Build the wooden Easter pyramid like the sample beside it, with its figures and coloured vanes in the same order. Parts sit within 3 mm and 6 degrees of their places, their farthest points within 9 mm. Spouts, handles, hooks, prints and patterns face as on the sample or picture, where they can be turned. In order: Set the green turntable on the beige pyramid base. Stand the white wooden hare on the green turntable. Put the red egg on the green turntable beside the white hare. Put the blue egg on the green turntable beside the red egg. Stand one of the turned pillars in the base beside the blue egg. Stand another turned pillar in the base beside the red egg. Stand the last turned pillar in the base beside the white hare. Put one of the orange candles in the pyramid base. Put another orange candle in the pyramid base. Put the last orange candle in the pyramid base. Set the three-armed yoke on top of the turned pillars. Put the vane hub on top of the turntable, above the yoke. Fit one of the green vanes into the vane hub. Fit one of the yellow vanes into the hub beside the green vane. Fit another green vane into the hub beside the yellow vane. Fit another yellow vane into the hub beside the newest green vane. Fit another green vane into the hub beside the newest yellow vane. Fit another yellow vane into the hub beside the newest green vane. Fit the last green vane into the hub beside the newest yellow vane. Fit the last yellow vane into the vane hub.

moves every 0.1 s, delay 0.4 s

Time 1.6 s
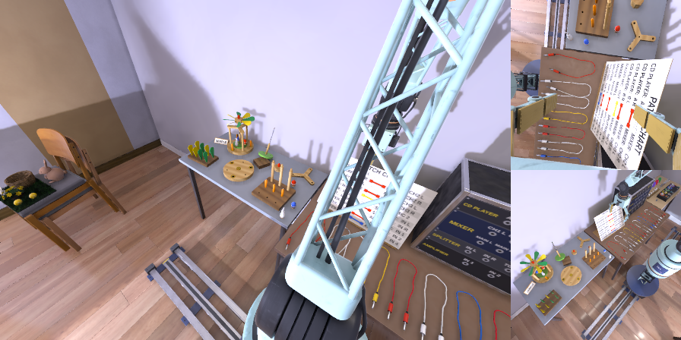C539 R612645415500600500562500579176e570469353

hold
B502500498
B507500493
B515500485
B523500477
B531501470
B537501463
B543502457
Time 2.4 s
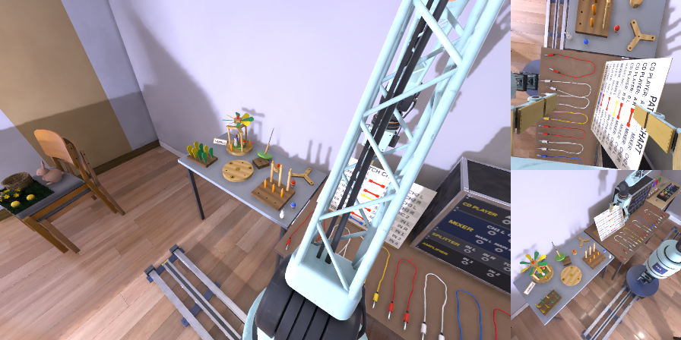C539 R612645415500600500562500579176e570469353

B549504451
B554507445
B558509441
B560512437
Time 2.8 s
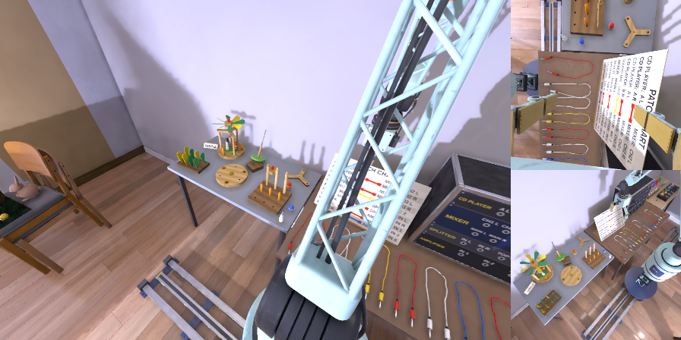C539 R612645415500600500562500579176e571469352

B561515434
B562518431
B561521430
B559524430
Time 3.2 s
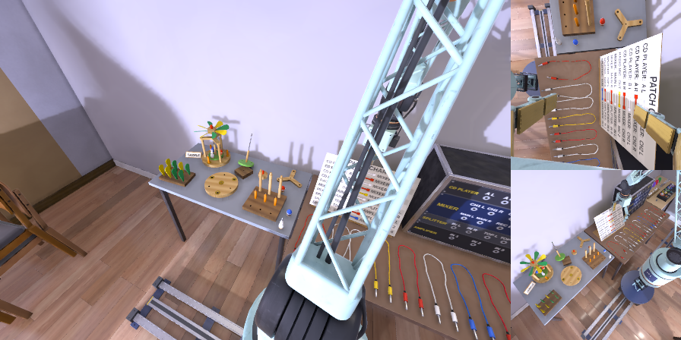C539 R612645415499600500562500579176e570469352

B555526431
B551528431
B547529433
B543528436
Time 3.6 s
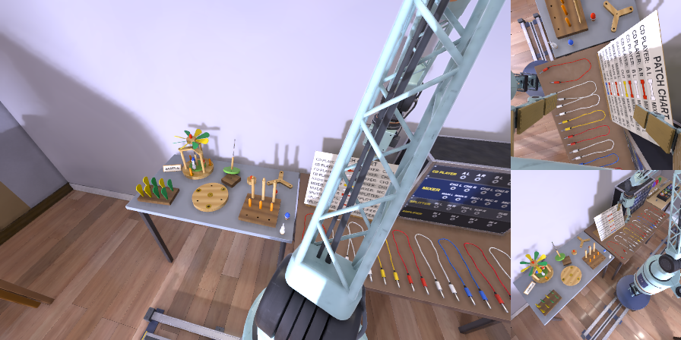C539 R612645415499600500562500579176e570469353

B538527440
B532527444
B527525449
B522521455
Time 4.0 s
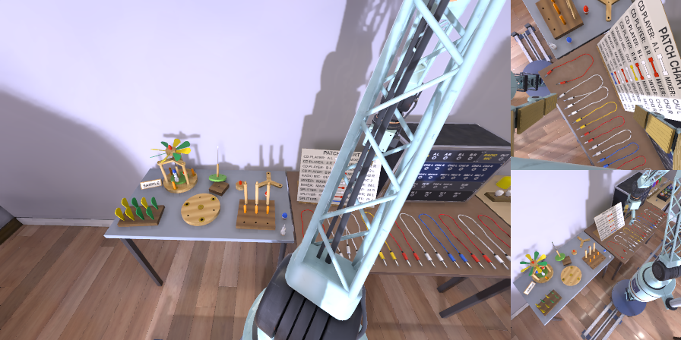C539 R612645415499600500562500579176e570469352

B518518461
B514515468
B510513475
B506509483
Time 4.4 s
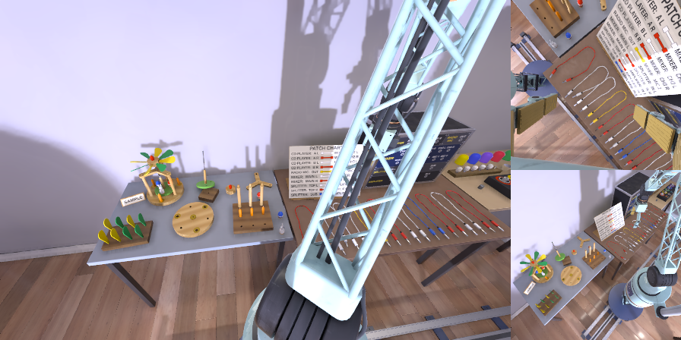C539 R612645415499600500562500579176e570469352

B504504490
hold
hold
hold
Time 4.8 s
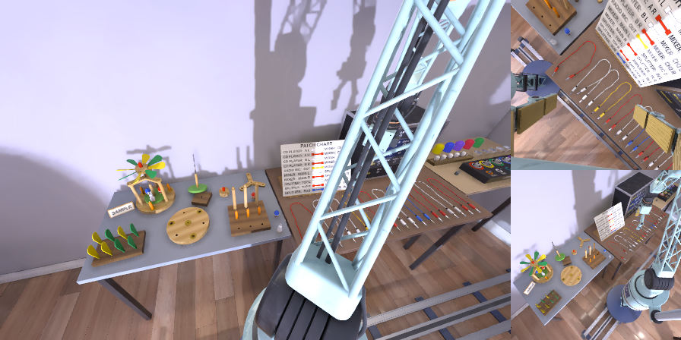C539 R612645415500600500562500579176e570469353

hold
hold
hold
hold
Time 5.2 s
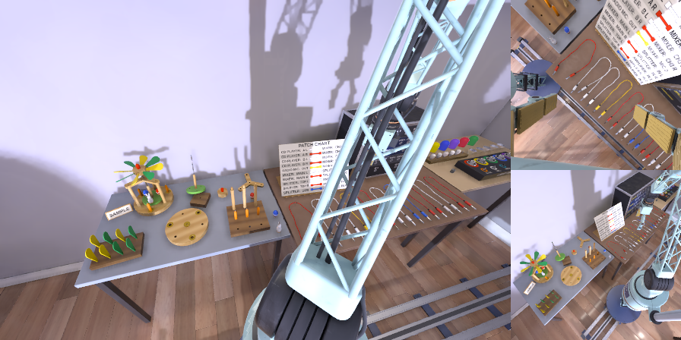C539 R612645415500600500562500579176e570469353

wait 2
R500499500e498502497
Re497504495
Re496506494
Re495507493
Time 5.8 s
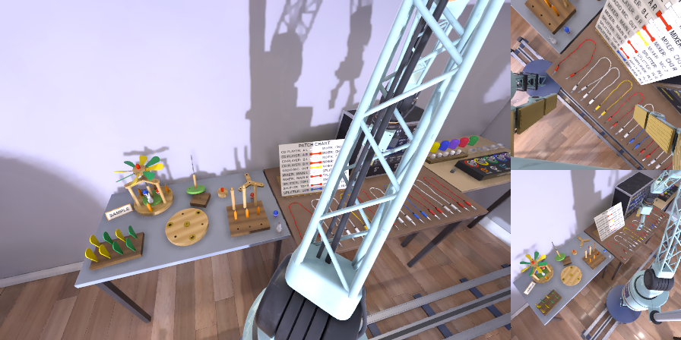C539 R612645415500600500562500579176e570469353

Re495509493
Re494510492
Re494510491
Re493512490
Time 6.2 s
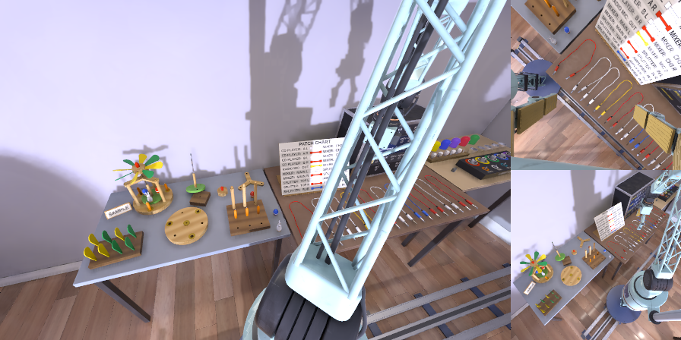C539 R612641415500600500562500579176e568467350

Re493513489
Re493514489
Re493514489
Re493515490
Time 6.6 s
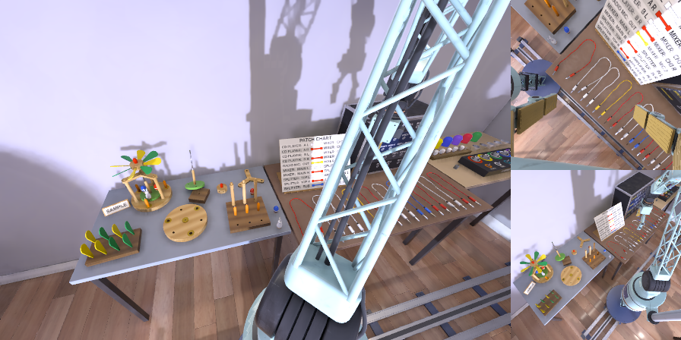C539 R612633415500600500562500579176e565464346

Re493515490
Re493515490
Re493515490
Re494516491
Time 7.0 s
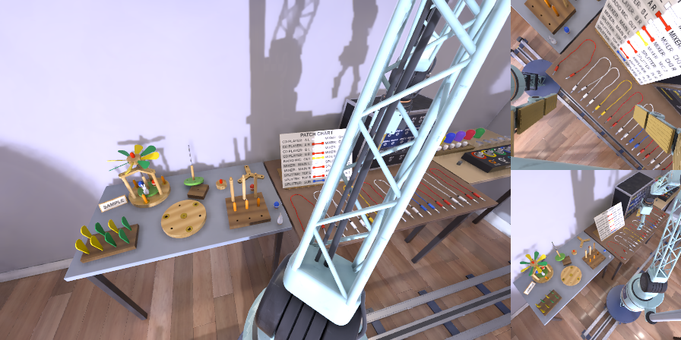C539 R612625415500600500562500579176e562461342

Re494516491
Re494516491
Re494516491
Re494517492
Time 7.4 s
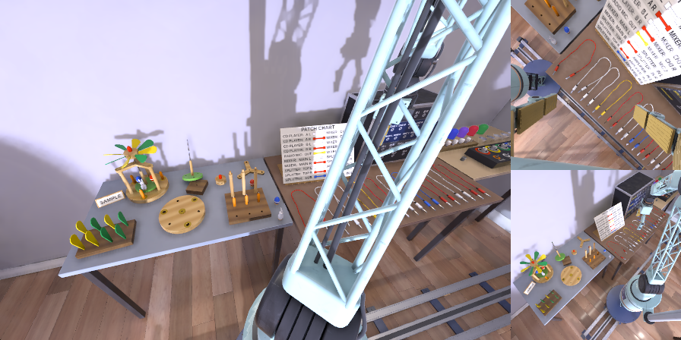C539 R612617415500600500562500579176e560458338

R500501500e495517492
Re495514494
Re497511495
Re498509497
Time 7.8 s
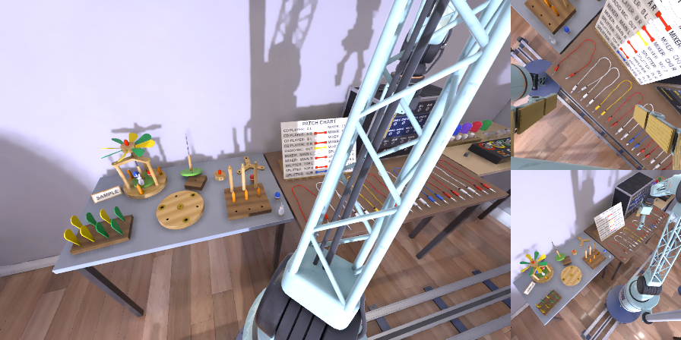C539 R612608415500600500562500579176e557456334

hold
R500501500e499505499
hold
hold
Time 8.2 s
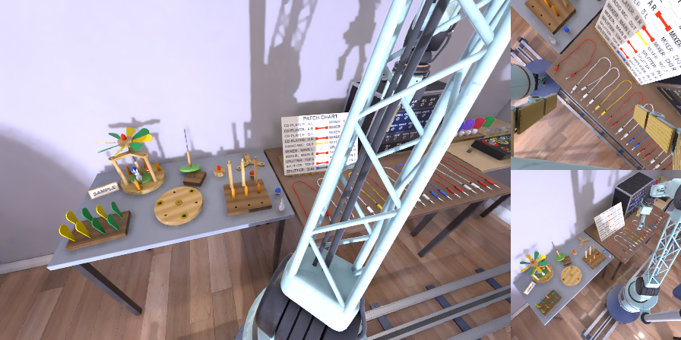C539 R612601415500600500562500579176e555455331

hold
hold
hold
R495501501500500500460
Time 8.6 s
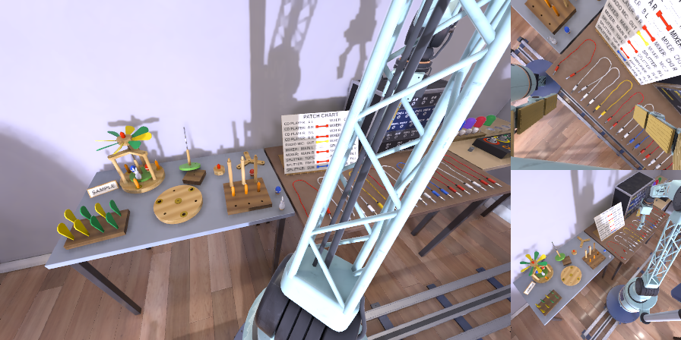C539 R612599415500600500562500579176e555455330

R488502503500500500460
R471504507499501500460
R455506511498503500460
R442509515496508500460
R438510517494514501460
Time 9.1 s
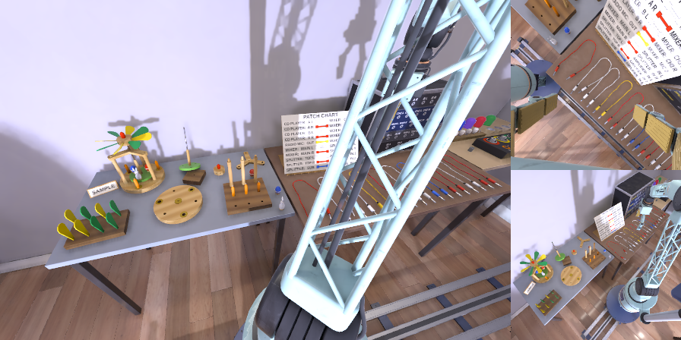C539 R610600415500600500562500579163e554455331

R436511518490520503460
R437512518488525504460
R438513519486529504460
R437514518486531504461
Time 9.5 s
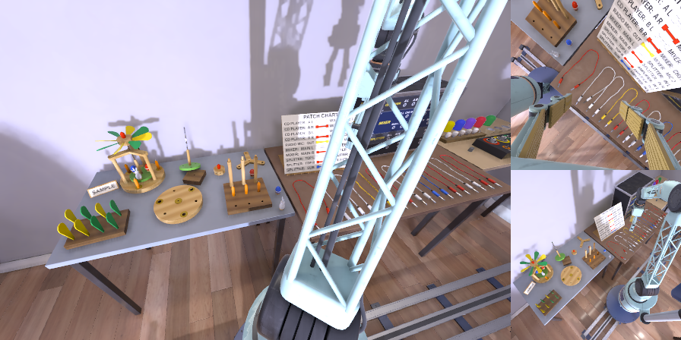C539 R588603421501600494570503571106e546455335

R436514520485531505500
R436514519485532505500
R437515520486532505500
R437515519486532505500
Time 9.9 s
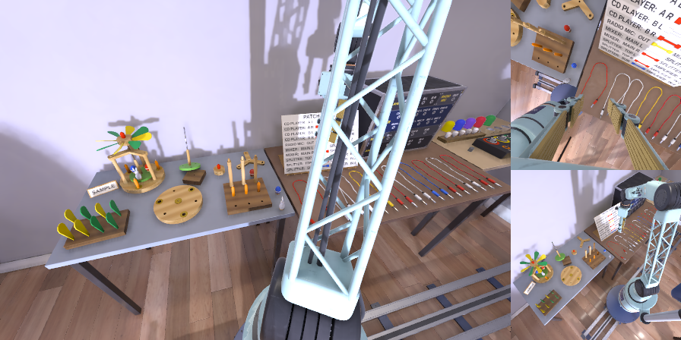C539 R565607427495598479590514542055e542459347

R437516520486532506500
R437517521486532506500
R438516520486533505500
R438516521486533505500
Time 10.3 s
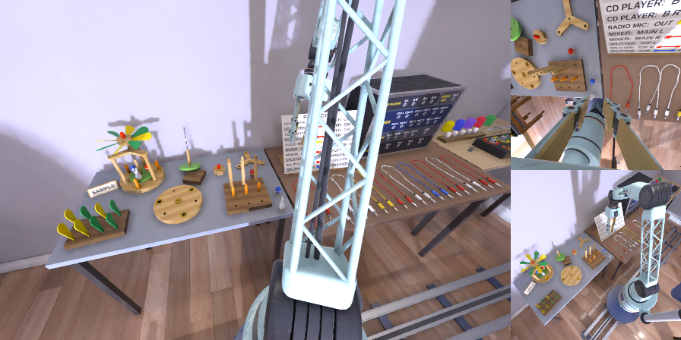C539 R535613436478591464597520489038e536471369

R438516521486533506500
R438517521487533506500
R438518521487533506500
R438518521487534505500
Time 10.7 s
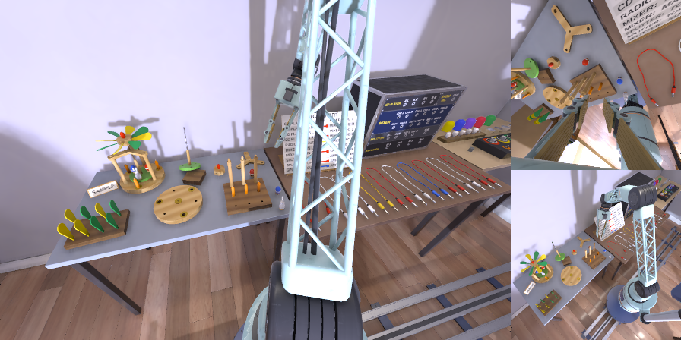C539 R509620444458582461582515444038e533481383

R439519522486534505500
R440518521487534505500
R440519522487533505500
R440519520487533504500
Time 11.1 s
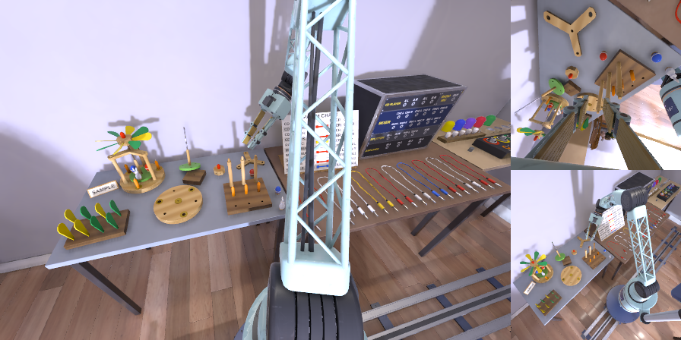C539 R486626451441573466553505415038e530486390

R440520521487532504500
R440520520488530503500
R441522521491525503500
R442522519494520502500
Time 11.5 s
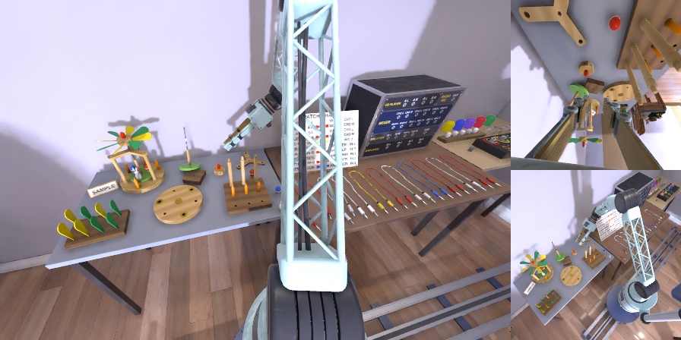C539 R457636460425564484506483402038e520492396

R445521518497513501500
R451519515499507501500
R466514512500504501500
R482507507
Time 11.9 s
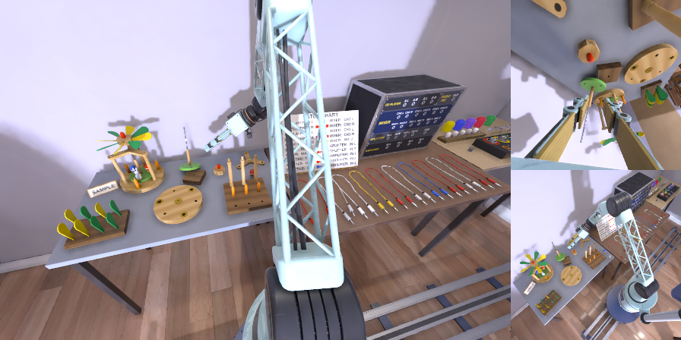C539 R432644468421561501474467409038e506496399

hold
R499501501
R501500501
hold
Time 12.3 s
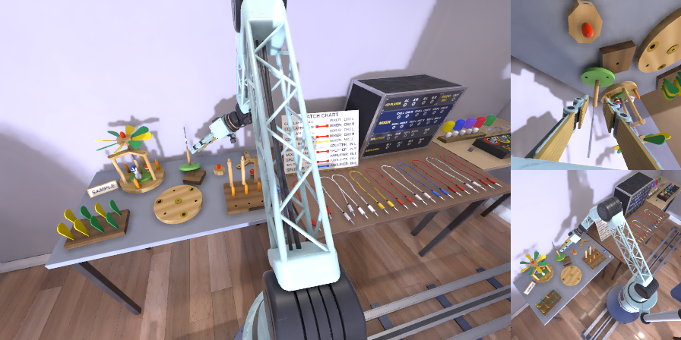C539 R417650472421561504469465412038e497501402

hold
hold
hold
R496503500
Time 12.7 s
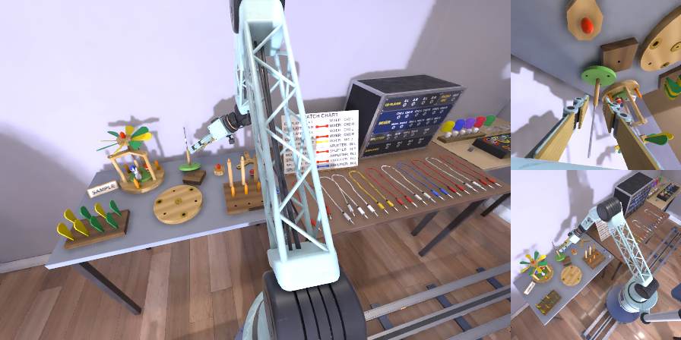C539 R416650473420560505468466412038e496502402

R490507500
R482514501
R478516502
R480515502
R486510500500500500470
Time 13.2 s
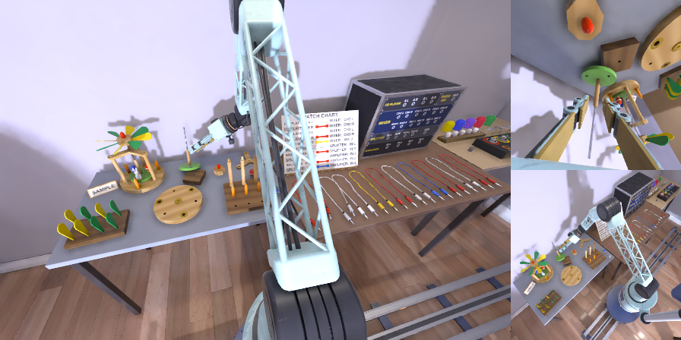C539 R415652473420560505468466412038e495503403

R494504500
R497502500
hold
hold
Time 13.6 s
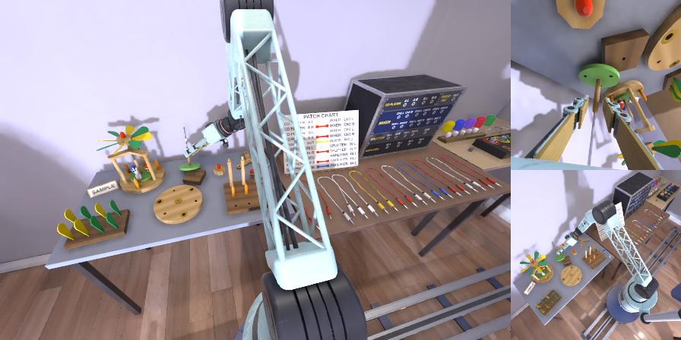C539 R407657473420560505468465412038e489508406

hold
R500498500
R500493500
R500481502
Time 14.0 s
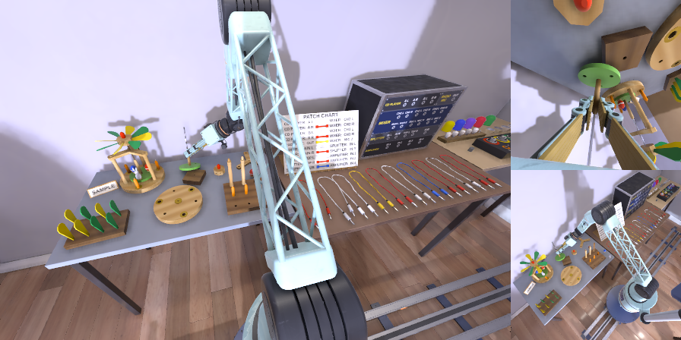C539 R406658473420560505468466412013e489508406

R500470501501498500500
R500463491504491501500
R500465477506483503500
R500475460509475505500
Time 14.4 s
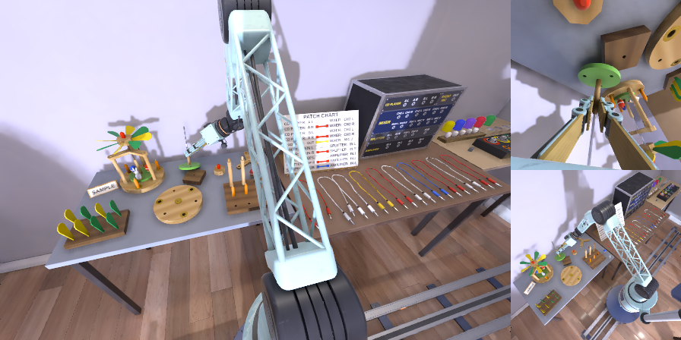C539 R406655473420560505468465412012e489506404

R500486448510469507500
R500494440510465508500
R501499437509464507500
R502504436507463507500
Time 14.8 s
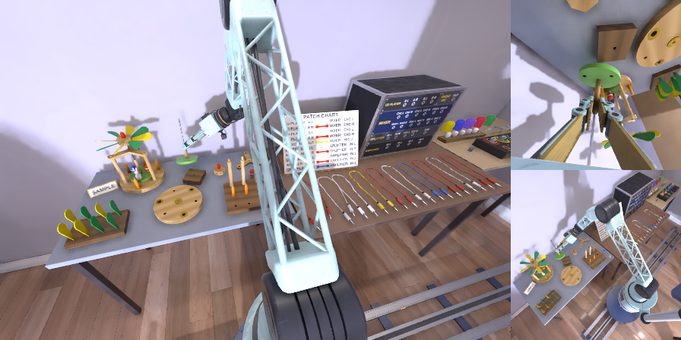C539 R406642467419559497483472406012e491500400

R502507436506463507500
R503510437504464507500
R504510438502467506500
R505512444501475504500
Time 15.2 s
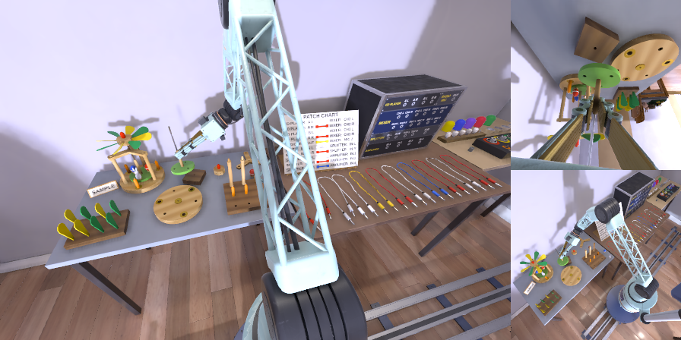C539 R407640439424554465536490407012e489500400

R505512451500483503500
R504510467499491502500
R502506483
R501503494
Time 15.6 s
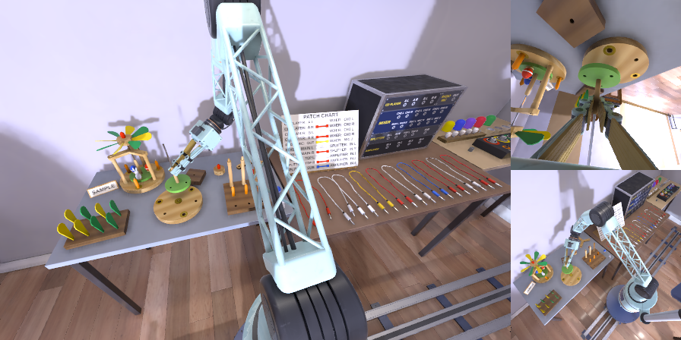C539 R408644414441551438572499431012e480505401

hold
hold
hold
hold
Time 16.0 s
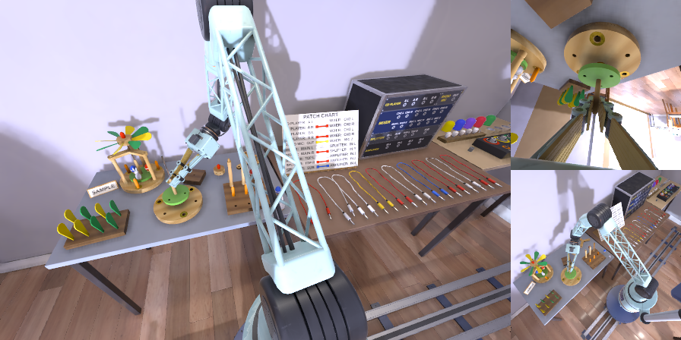C539 R409647405445550433577500436012e477505401

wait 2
R500505501
R499511502
R499515501
R500515500
R500513500500500500500
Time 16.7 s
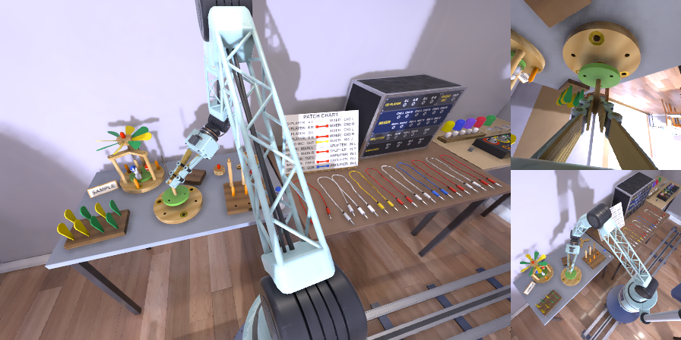C539 R409647405445550433577500437012e477506401

R500512500
R500507500
R500502500
hold
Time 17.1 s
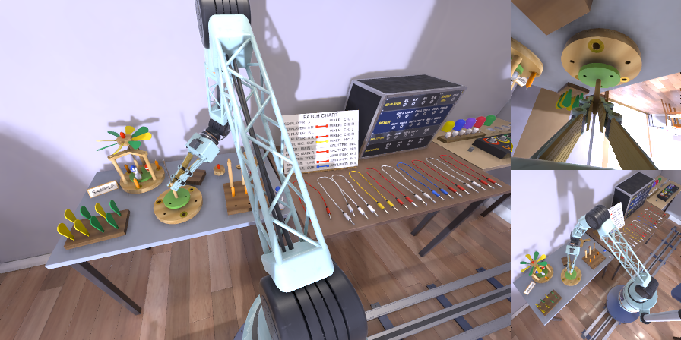C539 R409654405445549433577500437012e476511404

hold
hold
R500500500
hold
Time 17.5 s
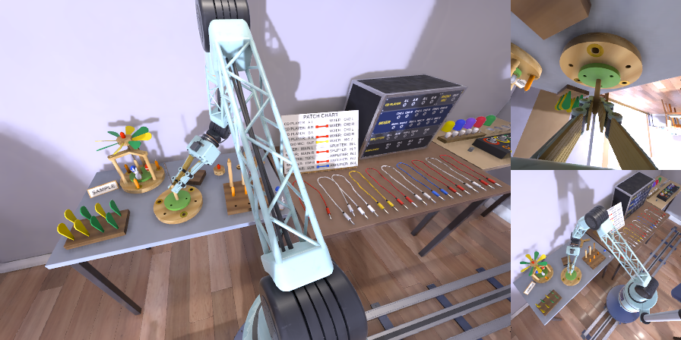C539 R409655405445549433578500437012e476512405

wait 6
R500500500500500500530
hold
hold
hold
hold
hold
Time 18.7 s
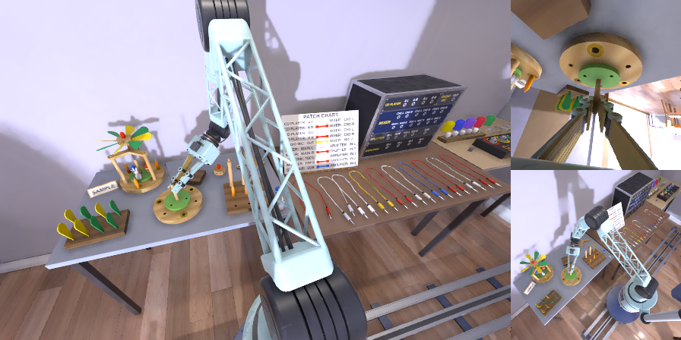C539 R409655405445549433578500437013e476512405

hold
hold
R501499502
R504498505500500500507
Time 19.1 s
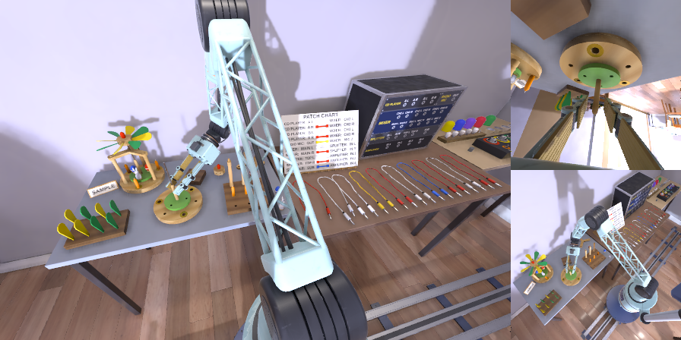C539 R409655405445549433578500437043e476512405

R510493511
R517486517
R530478519
R541473517501501499500
R550471511502503498500
R555472504503505497500
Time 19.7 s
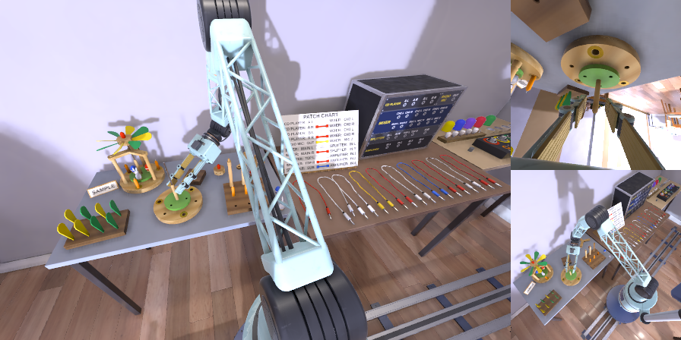C539 R412653408445549433578500437050e479511405

R558474498504507496500
R559476495504508495500
R560479491504509495500
R561483490504509495500
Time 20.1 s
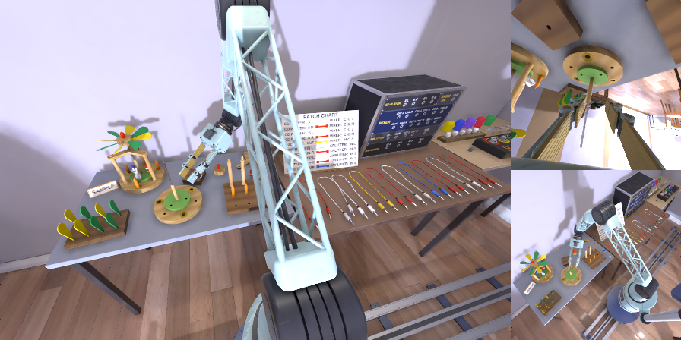C539 R429642415443552436575500434050e495500400

R562487488504508495500
R562491487503508495500
R562495486502508495500
R563499485502508496500
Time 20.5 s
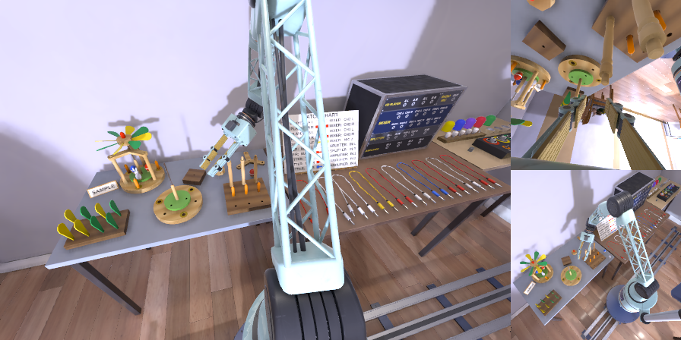C539 R454632412438559448565502424050e514484387

R563504486501508497500
R562509486500508497500
R561515487499508498500
R559521487499508498500
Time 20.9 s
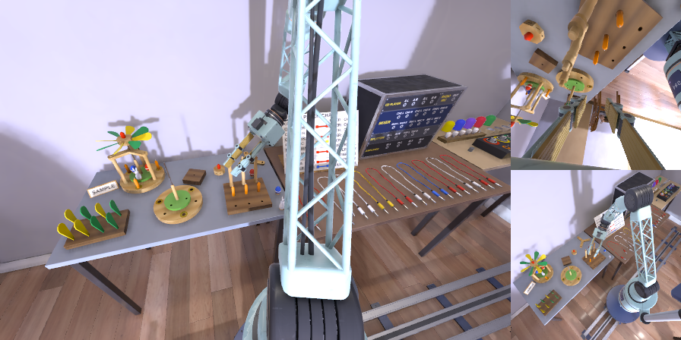C539 R480629407434564461553503415050e532475376

R558528490498509498500
R554534491497508498500
R550541495497507498500
R545545497498506498500
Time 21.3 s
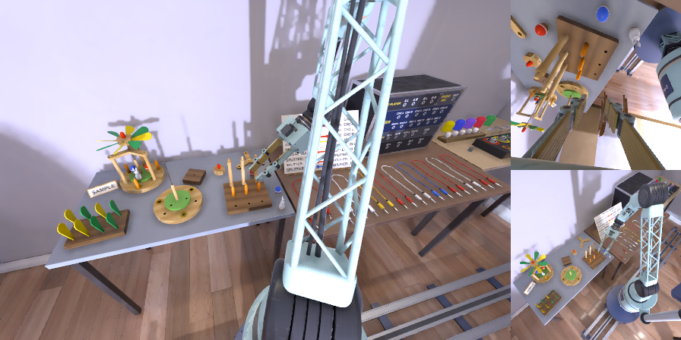C539 R506633402429564472540504408050e552475372

R537546499499504498500
R529543501
R517532502
R509519502
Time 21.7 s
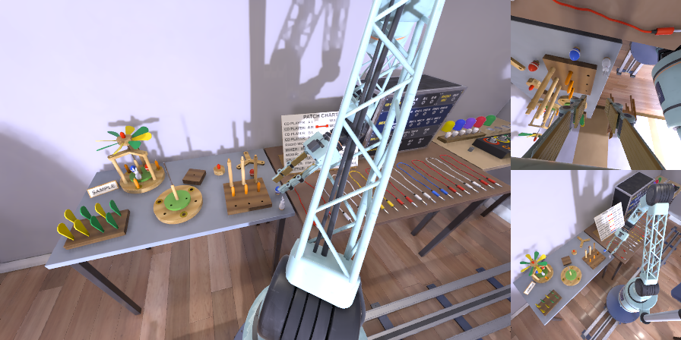C539 R525645399426563479529502404050e567483375

R502508501
hold
hold
hold
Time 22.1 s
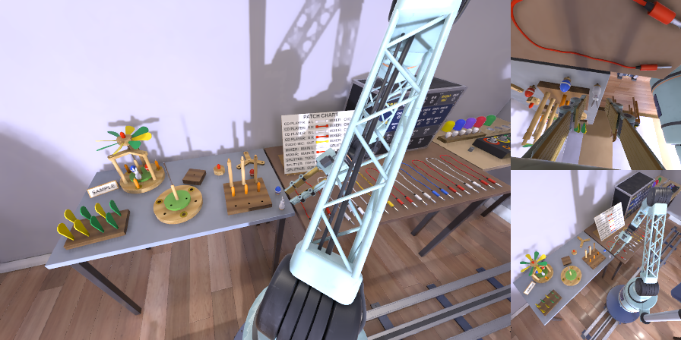C539 R538662399424563481525501403050e583498384

hold
hold
hold
R496504499
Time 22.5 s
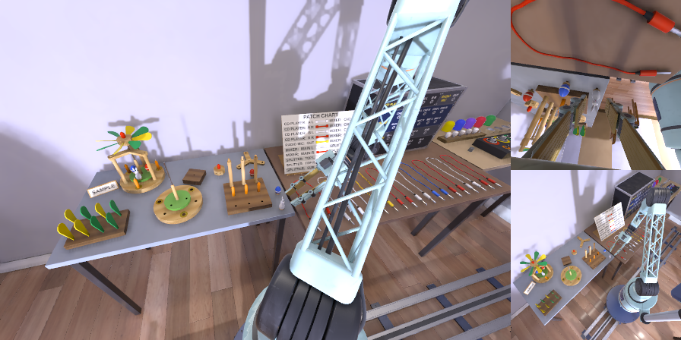C539 R539663400426564481526501403050e582497384

R490509497
R483515495499501500500
R479518495
R482517496
R486512497500500500467
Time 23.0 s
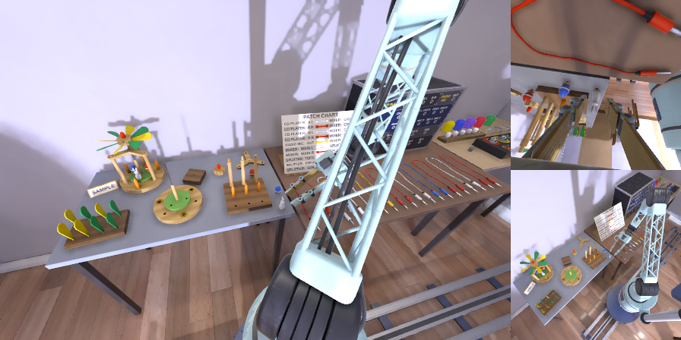C539 R538665400426564481526500403050e581498385

R494506498
R497502499
hold
hold
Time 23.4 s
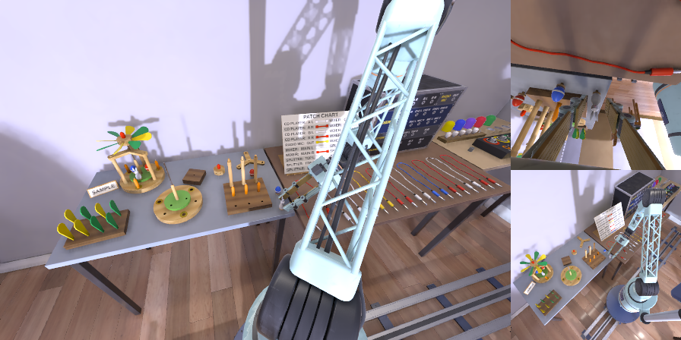C539 R531671398426564480525499403050e580502390

hold
hold
R500497500
R499493500500500500490
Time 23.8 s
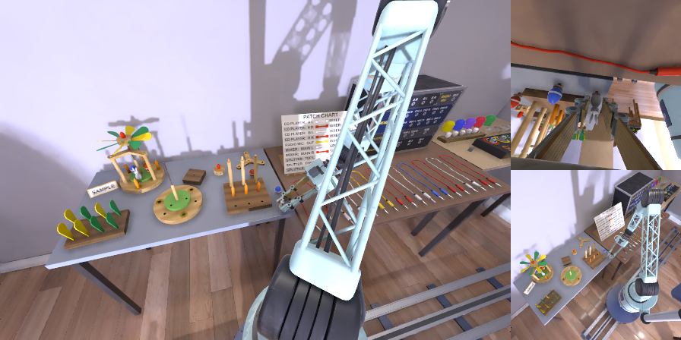C539 R529673397426564481525500403025e579503391

R494484500
R485476499
R468472497500501501500
R452473497
